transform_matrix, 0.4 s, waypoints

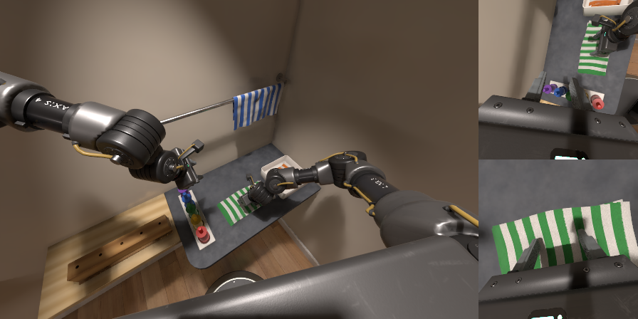R 509 -127 26, 44 19 -88, 40 -92 0, 72. L 482 64 336, 51 -26 -82, -85 -32 -42, 44. Base. Head -11 49. Camera 127 -15 773, 65 -13 -75, -20 -98 0
right matrix: 0.808 0.396 0.436 0.509 0.350 -0.918 0.186 -0.127 0.474 0.002 -0.881 0.026; gripper: 0.072
left matrix: 0.148 -0.849 0.508 0.482 -0.911 -0.316 -0.263 0.064 0.384 -0.424 -0.820 0.336; gripper: 0.044
base: 0.000 0.000 0.000
head: -0.199 0.851

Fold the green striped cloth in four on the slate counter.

right matrix: 0.808 0.397 0.435 0.508 0.350 -0.918 0.188 -0.127 0.474 0.000 -0.880 0.017
left gripper: 0.045
